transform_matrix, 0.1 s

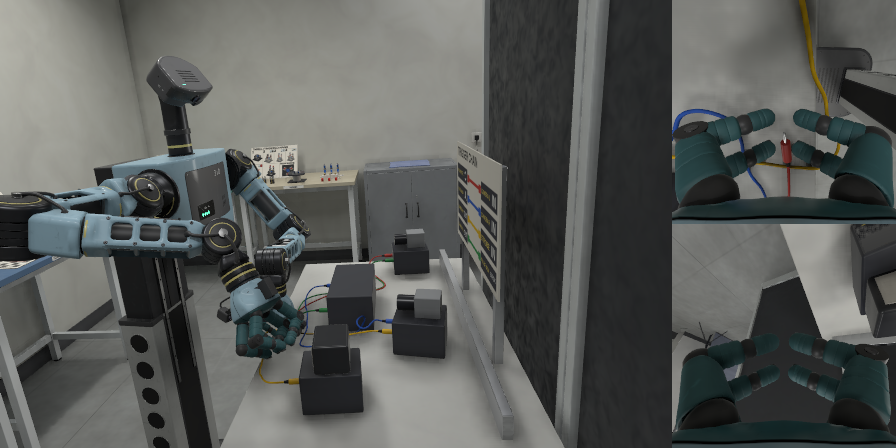R 461 -435 1042, 52 -25 -82, 30 95 -10, 8, tips 19 -12 109, 19 12 109, -19 12 109, -19 -12 109. L 305 -94 856, 0 -4 -100, -100 -1 0, 15, tips 19 16 109, 19 -16 109, -19 -16 109, -19 16 109. Base. Camera 728 -1037 1434, -25 93 -26, 97 24 -8
right matrix: -0.803 0.296 0.517 0.461 0.189 0.950 -0.249 -0.435 -0.565 -0.102 -0.819 1.042; gripper: 0.008; thumb: 0.019 -0.012 0.109; index: 0.019 0.012 0.109; middle: -0.019 0.012 0.109; ring: -0.019 -0.012 0.109
left matrix: 0.011 -1.000 0.004 0.305 -0.999 -0.011 -0.038 -0.094 0.038 -0.004 -0.999 0.856; gripper: 0.015; thumb: 0.019 0.016 0.109; index: 0.019 -0.016 0.109; middle: -0.019 -0.016 0.109; ring: -0.019 0.016 0.109
base: 0.000 0.000 0.000

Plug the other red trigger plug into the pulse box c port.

right matrix: -0.803 0.296 0.517 0.460 0.189 0.950 -0.250 -0.435 -0.565 -0.103 -0.819 1.043; middle: -0.019 0.013 0.110; ring: -0.019 -0.013 0.110
left matrix: -0.232 -0.973 0.002 0.301 -0.972 0.231 -0.038 -0.095 0.037 -0.011 -0.999 0.874; gripper: 0.016; thumb: 0.019 0.016 0.110; middle: -0.019 -0.016 0.110
